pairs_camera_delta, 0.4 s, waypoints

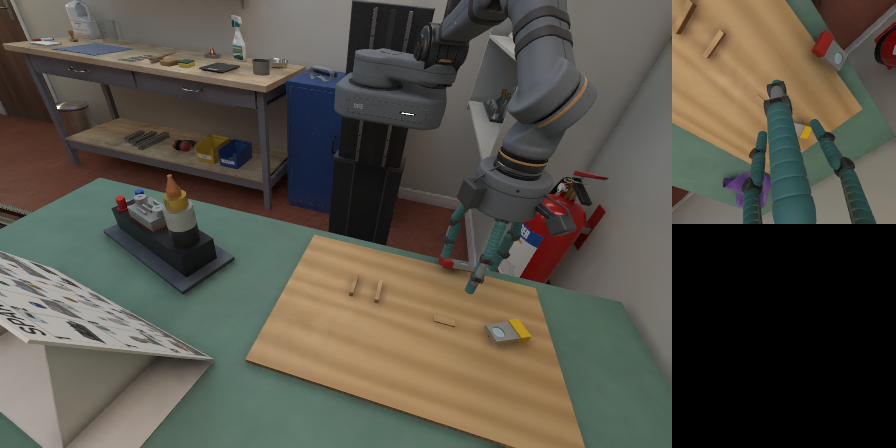R 245 79 575, -8 80 60, 30 -55 78, 84. Base. Camera 507, 8 -80 -60

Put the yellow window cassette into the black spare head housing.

position x=+117 y=+89 z=+1 rotation rx=-0.5 ry=+1.4 rz=+0.8 | base forward=+0 left=+0 turn_left=+0.0
